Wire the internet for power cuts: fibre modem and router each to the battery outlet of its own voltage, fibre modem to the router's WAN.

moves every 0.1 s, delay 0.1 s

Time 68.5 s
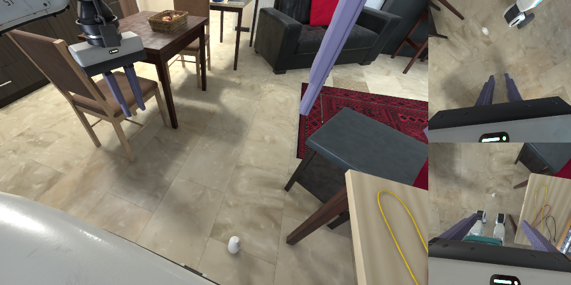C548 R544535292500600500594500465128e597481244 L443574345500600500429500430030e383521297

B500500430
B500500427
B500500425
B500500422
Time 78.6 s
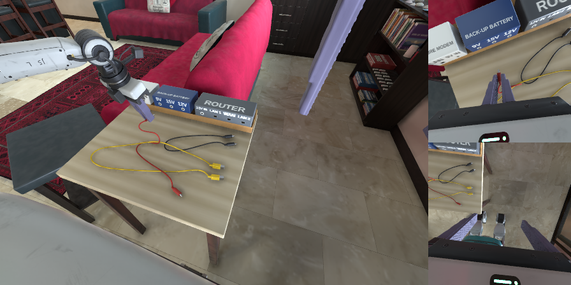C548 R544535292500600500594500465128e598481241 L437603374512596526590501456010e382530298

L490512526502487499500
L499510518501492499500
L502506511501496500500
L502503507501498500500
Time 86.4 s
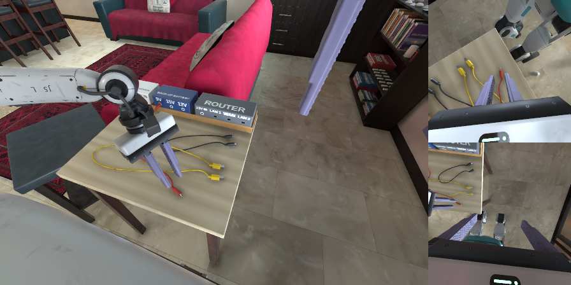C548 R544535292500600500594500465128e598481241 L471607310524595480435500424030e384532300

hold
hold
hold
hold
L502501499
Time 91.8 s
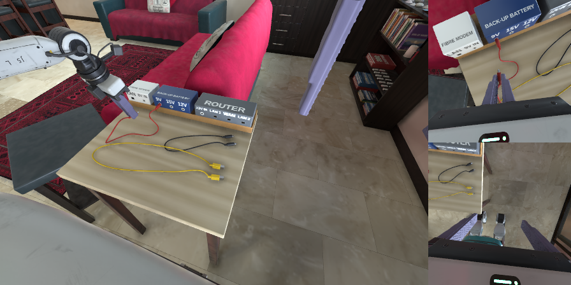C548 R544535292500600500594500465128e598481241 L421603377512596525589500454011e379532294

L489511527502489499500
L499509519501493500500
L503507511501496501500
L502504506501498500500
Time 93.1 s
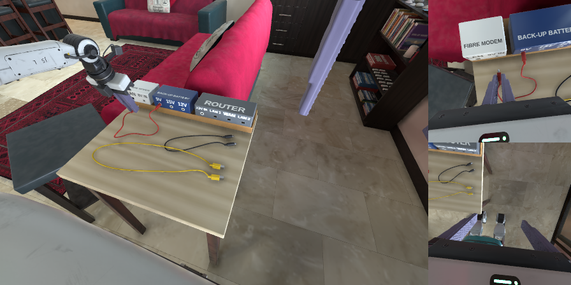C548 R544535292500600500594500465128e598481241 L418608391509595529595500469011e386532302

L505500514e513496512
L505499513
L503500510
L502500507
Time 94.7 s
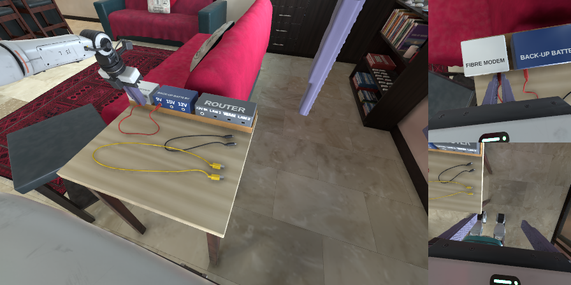C548 R544535293500600501594500465128e598481242 L422608402510595529595500469011e396532311

L505499514
L505499514505500499500
hold
hold
L504499511504500499500
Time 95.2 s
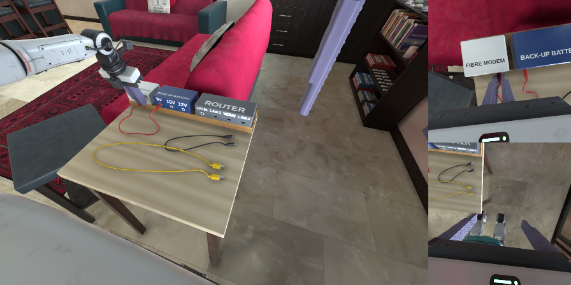C548 R544535293500600501594500465128e598481242 L422608402509595529595500469011e396532311

L502499507503500499500
L501500503502500499500
L500500500501500500500
L500500499
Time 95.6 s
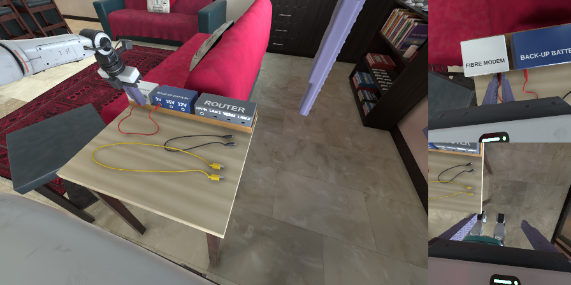C548 R544535292500600500594500465128e598481241 L421608401509595529595500469011e395532310

L500500498
hold
hold
L499500498499500500519
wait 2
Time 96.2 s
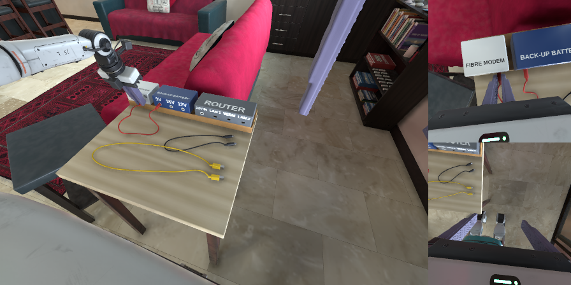C548 R544535292500600500594500465128e598481241 L421608401509595530595500469011e395532309

hold
hold
L500500500
hold
hold
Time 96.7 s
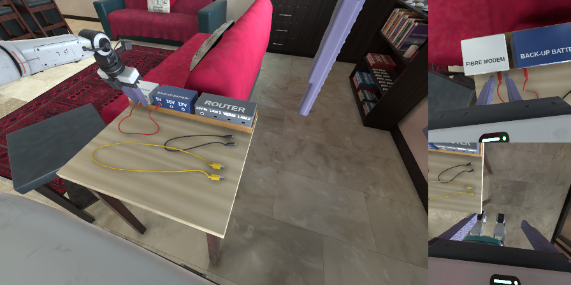C548 R544535292500600500594500465128e598481241 L421608401509595529595500469030e395532309

hold
L499495498
L499488495
L499478490500501500500
L502472485500503500500
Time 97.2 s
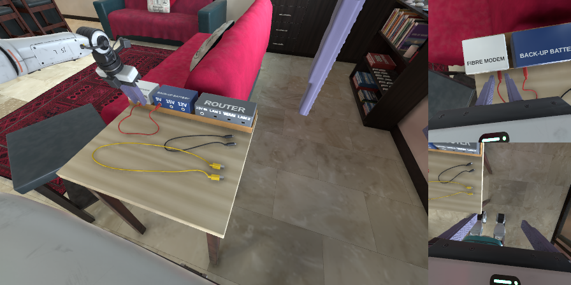C548 R544535292500600500594500465128e598481241 L421602398509595529595500469030e392530307

L517477482499508500500
L533488480498514501500
L543497481498518502500
L546501483498518501500e511496509
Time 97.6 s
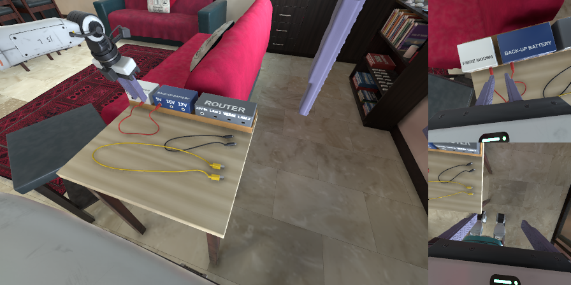C548 R544535292500600500594500465128e598481241 L433596390513596526588501452030e390528306

L546503483498518501500e513496510
L546503484498519500500e514497510
L546503483498519500500
L546503483499519500500
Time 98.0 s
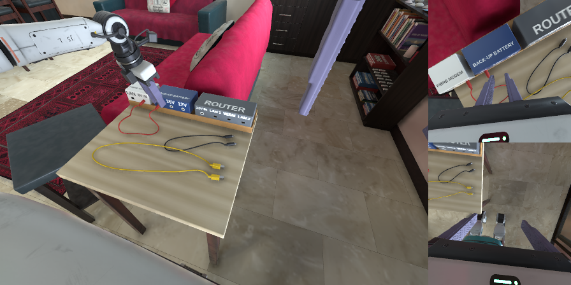C548 R544535292500600500594500465128e598481241 L453597383518597519571501429030e397527310

L546503483500519499500
L545503484500518499500
L545503484500518499500
L546503484500519498500
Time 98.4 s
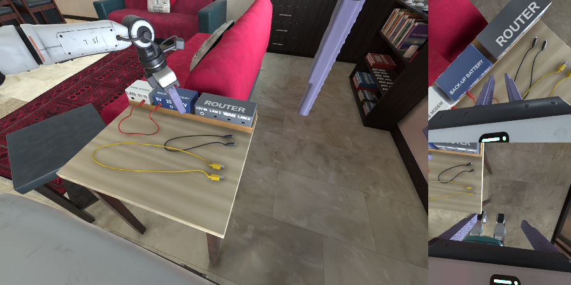C548 R544535292500600500594500465128e598481241 L471598377523596514551500414030e404527315

L546503484500519498500
L546503483501518498500e524499510
L546506483501517498500
L545508484501515497500
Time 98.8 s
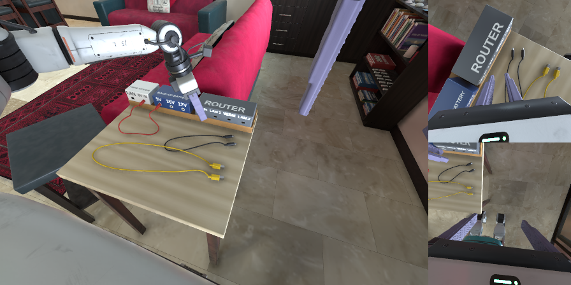C548 R544535292500600500594500465128e598481241 L491600370528596507525500403030e415528320

L539514486500510498500
L532516489500506499500
L522513492
L513508496500501499500
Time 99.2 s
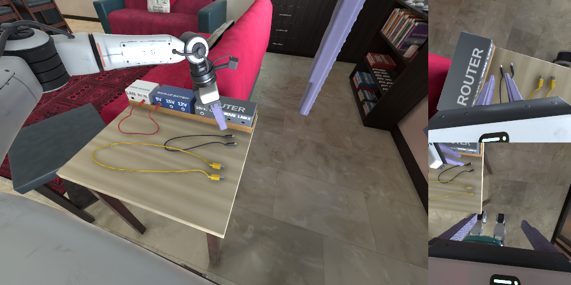C548 R544535292500600500594500465128e598481241 L507606365530595503511500401030e425531323

L505504498
hold
hold
hold
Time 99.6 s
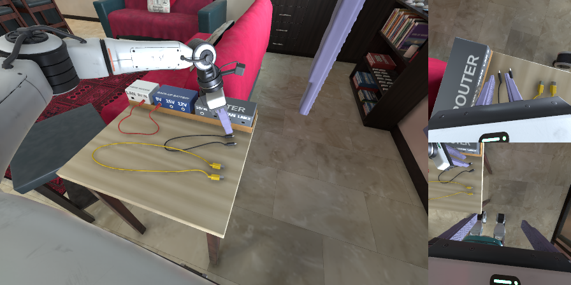C548 R544535292500600500594500465128e598481241 L510607364531595503511500401030e425532323

hold
L500503500
L500507500
L500514500500499501500
L500518500
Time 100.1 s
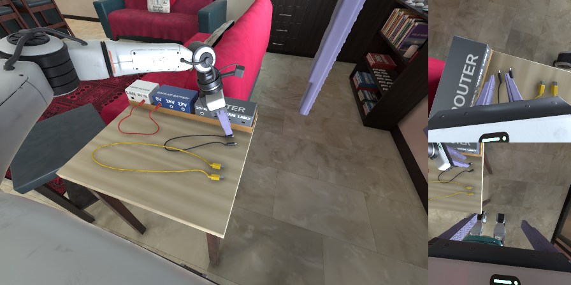C548 R544535292500600500594500465128e598481241 L510611364530595503512500401030e426533323

L500518500500499500500
L499515500
L499511500
L500506501
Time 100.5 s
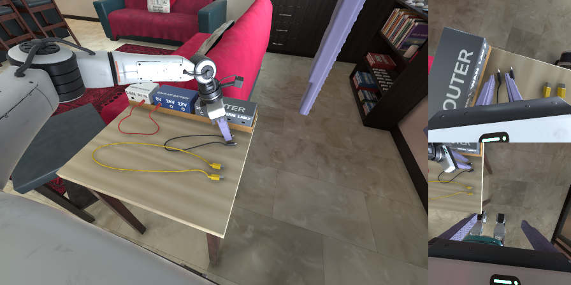C548 R544535292500600500594500465128e598481241 L509617364530595503512500401030e426536323

L500503500
hold
L500500500
L500500500500500500470
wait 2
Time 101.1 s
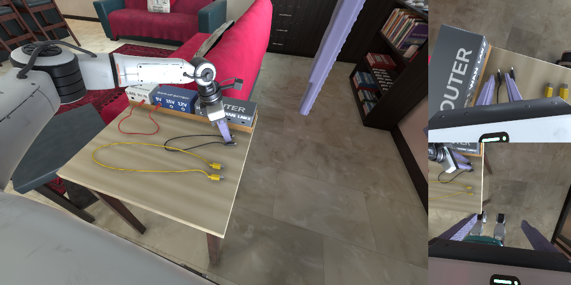C548 R544535292500600500594500465128e598481241 L509618364530595503512500401030e426537323

hold
hold
hold
hold
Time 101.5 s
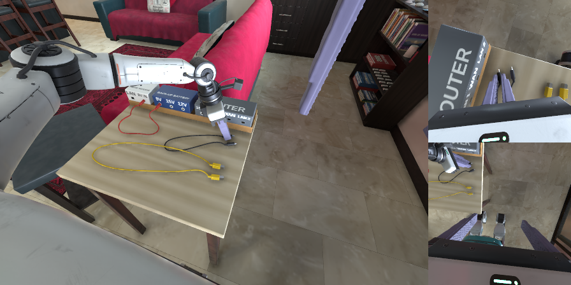C548 R544535292500600500594500465128e598481241 L509618364530595504512500401010e426537323

hold
L499496500
L498492500500499500500
L496485499
L494478498500499500500
L490471497500496500500
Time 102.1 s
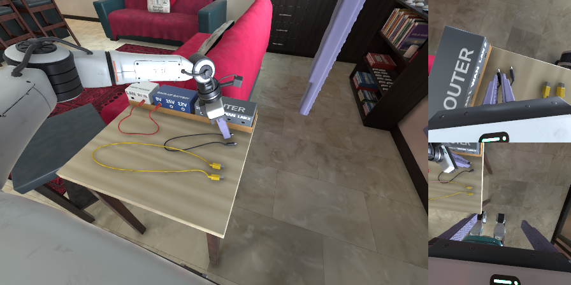C548 R544535292500600500594500465128e598481241 L508613364530595504513500401010e424534323

L485469497500493501500
L477474499499488502500e479482493
L470482500498482502500e478483492
L467491501498477502500e477489491
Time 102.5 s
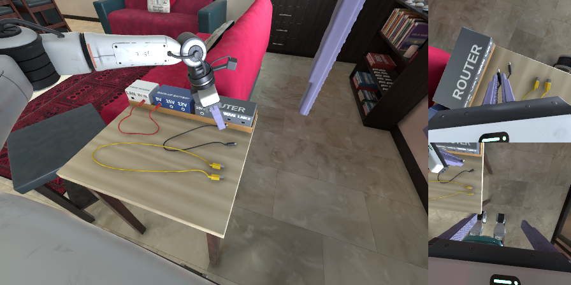C548 R544535292500600500594500465128e598481241 L500601363528596508528500404010e415527320

L465497502499475502500
L464499502500474502500
L464498502500474501500
L465499503500474501500
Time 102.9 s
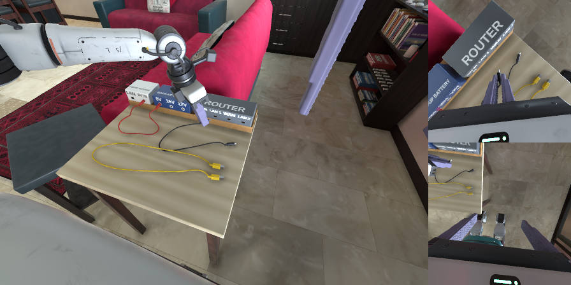C548 R544535292500600500594500465128e598481241 L485599363521596517562500421010e404524315

L465500504500475500500
L464503506501476499500
L464507509502478499500
L467513515502481500500
